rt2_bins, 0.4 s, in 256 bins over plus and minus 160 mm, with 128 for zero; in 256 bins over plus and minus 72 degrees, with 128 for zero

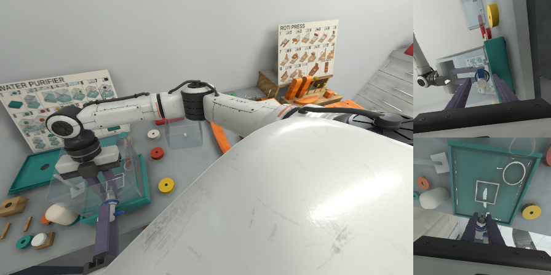R 467 11 92, -20 20 -96, -47 -88 -9, 25. L 418 39 91, 89 -45 -1, 5 12 -99, 63. Base. Head -49 49. Camera 122 -59 569, 44 -50 -75, -75 -66 0

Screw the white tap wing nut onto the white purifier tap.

0 128 128 128 128 128 128 254 128 128 128 127 128 128 77 128 128 128 128 128
